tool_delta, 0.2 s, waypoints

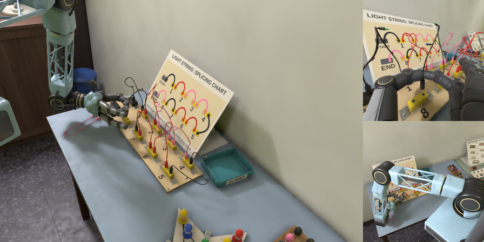R -168 648 913, 100 3 -5, -5 1 -100, 0, tips 0 -11 159, 30 94 176, 0 7 161, -30 94 176. Base. Camera 751, 5 61 79, 100 -9 0

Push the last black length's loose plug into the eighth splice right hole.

R500500500500500499500t500518487i500500500m500472478r500500500 B501500500
